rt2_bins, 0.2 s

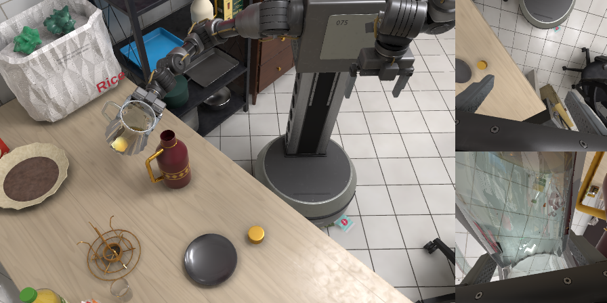R 342 -721 268, 93 -37 -5, 30 81 -50, 94. L 455 -56 502, 0 0 -100, 0 100 0, 110. Camera 1117 -414 1151, -60 -1 -80, 1 100 -1

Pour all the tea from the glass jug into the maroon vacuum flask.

0 129 131 133 102 139 129 60 128 128 128 128 128 128 0
